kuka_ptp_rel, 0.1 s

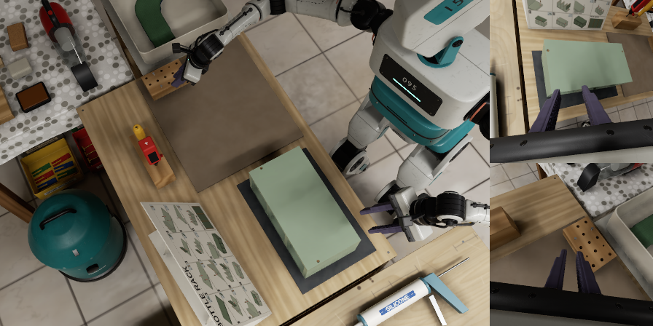R joints 50 66 -38 86 45 -86 -120, 545 -596 121, 34 -43 -84, -78 -63 0, 20. L joints 101 67 -83 117 104 -69 -139, 468 184 244, 33 -47 -82, -24 -88 40, 44. Torso joints 330. Base. Camera 944 314 1628, -22 -32 -92, -75 66 -5

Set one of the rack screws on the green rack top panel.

R: PTP_REL {A1 1.73, A2 -2.46, A3 -0.55, A4 -5.80, A5 -1.90, A6 1.60, A7 -1.29}
